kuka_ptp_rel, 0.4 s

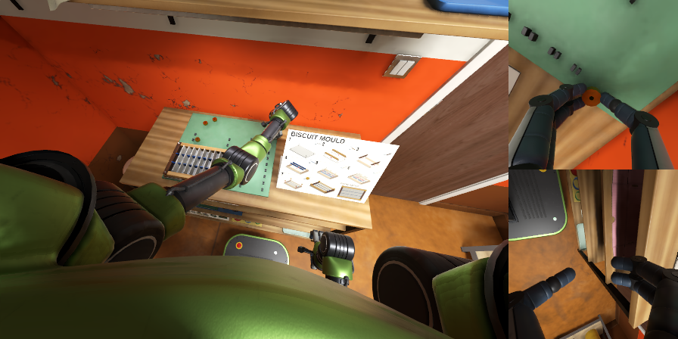R joints 1 -49 140 0 -109 -1, 187 -223 831, 38 0 -93, 93 -1 38, 45, tips 0 -32 130, 12 31 130, -12 30 130. L joints -23 45 44 -35 -68 -116, 722 11 860, 0 0 -100, 83 55 0, 18, tips 0 17 145, 12 -18 147, -12 -17 147. Torso joints 628. Base. Camera 95 10 1614, 45 8 -89, 18 -98 0

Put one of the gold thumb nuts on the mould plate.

R: PTP_REL {A1 -0.14, A2 -0.02, A3 0.03, A4 0.03, A5 -0.01, A6 0.14}
L: PTP_REL {A1 2.17, A2 -8.86, A3 21.63, A4 0.66, A5 -12.02, A6 -4.91}
L: GRIP(3.3)
